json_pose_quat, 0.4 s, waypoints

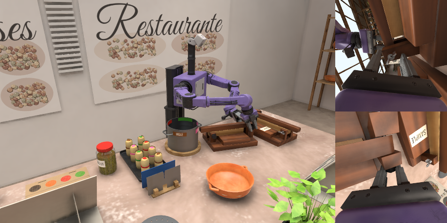R 632 -338 113, 29 24 -93, 69 62 37, 27. L 550 -245 113, 66 -75 0, 34 30 -89, 52. Base. Camera 813 -1722 752, -47 80 -37, 87 49 -3
{"right": {"position": [0.632, -0.338, 0.113], "rotation": [0.083, 0.401, 0.896, 0.172], "gripper": 0.027}, "left": {"position": [0.550, -0.245, 0.113], "rotation": [0.397, -0.087, 0.703, -0.584], "gripper": 0.052}, "base": [0.000, 0.000, 0.000]}

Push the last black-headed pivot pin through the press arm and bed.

{"right": {"position": [0.632, -0.338, 0.112], "rotation": [0.084, 0.401, 0.896, 0.172], "gripper": 0.000}, "left": {"position": [0.550, -0.244, 0.112], "rotation": [0.069, -0.412, 0.575, -0.704]}}
